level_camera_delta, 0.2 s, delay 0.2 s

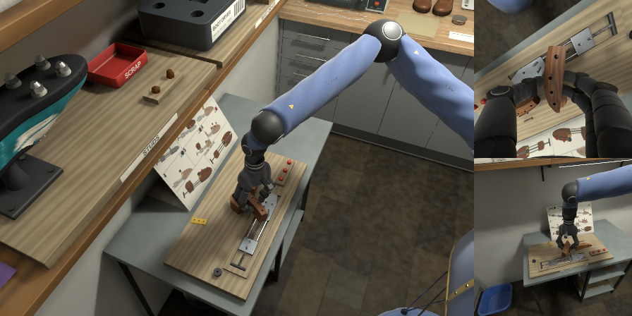R 31 1018 716, 1 100 -5, -86 -2 -51, 31, tips 0 -27 176, 15 26 177, -15 27 178. Base. Camera 1150, -2 74 67, 100 3 0

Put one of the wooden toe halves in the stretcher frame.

R552490529495576491485t500516494i500487496m500487496 B500500500
